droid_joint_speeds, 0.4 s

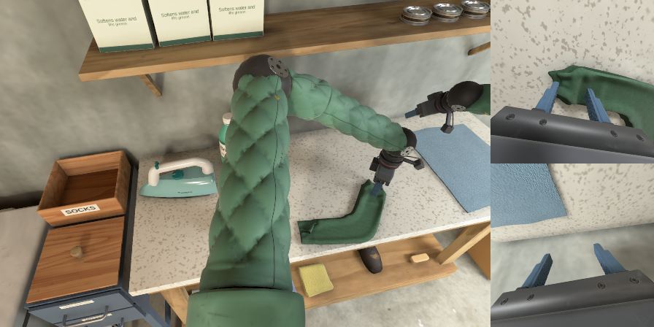R joints 106 65 -120 102 -122 45 -134, 885 -497 164, 65 -4 -76, -8 99 -12, 80. L joints 101 -6 -122 87 104 -58 142, 668 -278 31, -1 1 -100, -82 57 1, 50. Torso joints 756. Base. Camera 124 222 804, 68 -6 -73, -11 -99 -2

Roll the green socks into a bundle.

[0.00, 0.00, 0.00, 0.00, 0.00, 0.00, 0.00, 0.28, -0.05, -0.01, -0.03, -0.03, -0.04, 0.02, 0.01, 0.54, 0.000, 0.000, 0.000, 0.000]
